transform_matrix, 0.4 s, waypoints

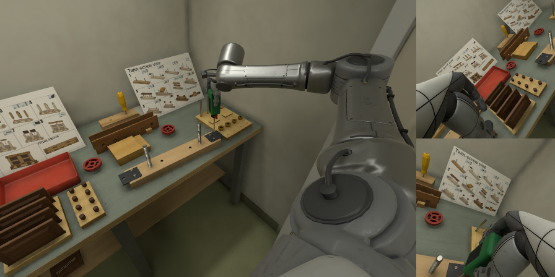R 668 -558 1053, 1 3 -100, 90 -43 0, 36, tips 14 24 134, 26 75 136, 7 77 135, -12 73 132. L 575 238 1117, 0 0 -100, -94 34 0, 8, tips 17 -33 123, 18 -68 123, 6 -47 80, -11 -43 71. Base. Head -41 40. Camera 120 -57 1477, 58 -50 -65, -65 -76 0
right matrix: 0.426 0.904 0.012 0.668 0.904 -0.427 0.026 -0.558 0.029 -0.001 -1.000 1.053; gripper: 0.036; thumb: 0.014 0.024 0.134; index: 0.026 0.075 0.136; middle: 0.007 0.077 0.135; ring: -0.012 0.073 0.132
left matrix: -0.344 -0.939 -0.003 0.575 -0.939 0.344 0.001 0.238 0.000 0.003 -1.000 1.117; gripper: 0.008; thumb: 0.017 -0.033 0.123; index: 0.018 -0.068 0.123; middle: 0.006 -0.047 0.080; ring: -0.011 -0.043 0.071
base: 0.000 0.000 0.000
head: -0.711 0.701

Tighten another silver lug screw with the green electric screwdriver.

right matrix: 0.446 0.895 -0.004 0.668 0.895 -0.446 0.022 -0.551 0.018 -0.013 -1.000 1.143; gripper: 0.022; thumb: 0.017 0.059 0.122; index: 0.023 0.054 0.129; middle: 0.006 0.065 0.131; ring: -0.012 0.068 0.130
left matrix: -0.349 -0.937 0.000 0.575 -0.937 0.349 0.000 0.239 0.000 0.000 -1.000 1.117; index: 0.018 -0.069 0.124; middle: 0.007 -0.047 0.080
base: 0.000 0.000 -0.001
head: -0.708 0.701
